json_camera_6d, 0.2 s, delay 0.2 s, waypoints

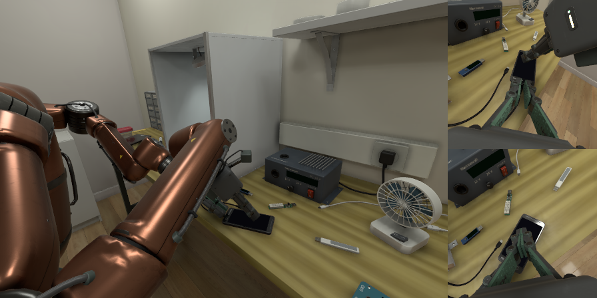R 78 176 553, 56 70 46, 34 31 -89, 0. L -12 174 589, 78 62 -7, -36 36 -86, 9. Camera 393, -7 -93 -36
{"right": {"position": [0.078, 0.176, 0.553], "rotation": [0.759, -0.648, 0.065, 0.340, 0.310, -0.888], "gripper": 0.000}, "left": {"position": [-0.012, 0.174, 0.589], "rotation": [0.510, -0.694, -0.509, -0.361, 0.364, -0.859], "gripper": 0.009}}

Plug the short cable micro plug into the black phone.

{"right": {"position": [0.075, 0.193, 0.559], "rotation": [0.773, -0.631, 0.071, 0.340, 0.317, -0.885], "gripper": 0.000}, "left": {"position": [-0.008, 0.176, 0.586], "rotation": [0.501, -0.697, -0.513, -0.378, 0.357, -0.854], "gripper": 0.001}}
